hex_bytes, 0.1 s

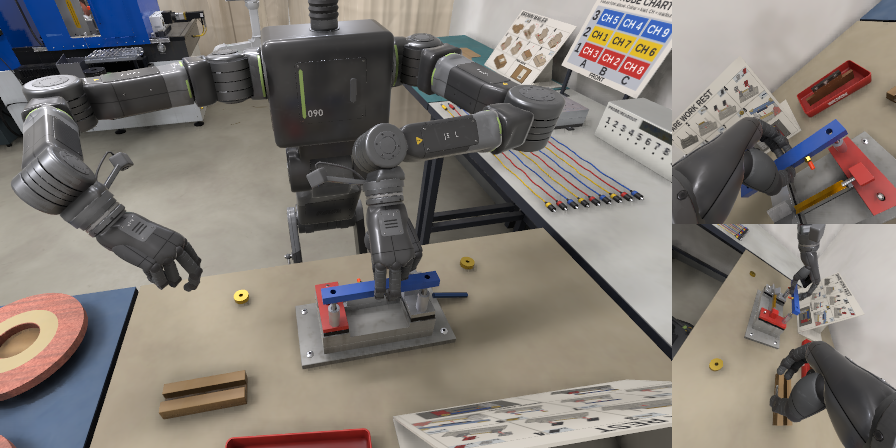R -280 451 418, 0 100 0, 98 0 -18, 32, tips 15 23 125, 23 70 125, 6 71 125, -10 40 66, -22 39 59. L 61 469 412, 0 100 0, -16 0 99, 17, tips 15 -31 124, 23 -63 125, 6 -63 125, -11 -43 56, -22 -42 51. Base. Camera 638, -2 63 78, 100 3 0

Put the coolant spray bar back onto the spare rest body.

800800800800800800AAA8008008008008008008008008008008008008008008007FD7FF811800800800F9F800800800800800800800800800800800800800800800800800800
